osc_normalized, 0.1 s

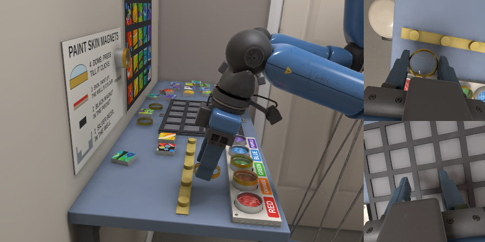R 436 -228 74, 52 -5 -85, -10 -100 0, 53. L 506 222 73, 25 -3 -97, -10 -99 0, 50. Base. Camera 568 732 362, -3 -93 -36, -100 1 4

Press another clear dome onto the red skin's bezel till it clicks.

[0.000, 0.000, 0.000, 0.000, 0.000, 0.000, -0.12, -0.124, 0.045, -0.006, 0.000, 0.000, 0.000, 0.15, 0.000, 0.000, 0.000]
